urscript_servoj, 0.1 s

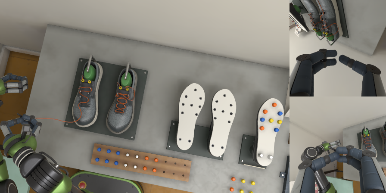R joints -47 18 129 15 -71 130, 481 196 444, 68 36 -64, 9 -91 -42, 0, tips 0 -5 128, 12 5 131, -12 4 130. L joints 25 14 99 18 -80 -111, 626 311 212, 46 -69 -56, 39 72 -57, 4, tips 0 11 130, 12 -10 131, -12 -9 131. Torso joints 674. Base. Camera 489 -206 1452, 13 4 -99, 19 -98 -1
servoj([-0.8206, 0.3149, 2.2487, 0.2619, -1.2314, 2.2655]) # right
rq_move(255) # right
set_thumb([0.000, -0.005, 0.128]) # right
set_index([0.012, 0.005, 0.131]) # right
set_middle([-0.012, 0.004, 0.130]) # right
servoj([0.4342, 0.2393, 1.7284, 0.3202, -1.3951, -1.9396]) # left
rq_move(248) # left
set_thumb([0.000, 0.011, 0.130]) # left
set_index([0.012, -0.010, 0.131]) # left
set_middle([-0.012, -0.009, 0.131]) # left
set_torso([0.674])
set_base([0.000, 0.000, 0.0000])

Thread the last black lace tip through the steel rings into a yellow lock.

servoj([-0.7979, 0.4691, 2.1252, 0.2514, -1.2566, 2.1765]) # right
set_thumb([0.000, -0.004, 0.128]) # right
set_index([0.012, 0.003, 0.130]) # right
set_middle([-0.012, 0.002, 0.129]) # right
servoj([0.4340, 0.2379, 1.7309, 0.3201, -1.3944, -1.9401]) # left
set_base([0.000, 0.000, 0.0004])
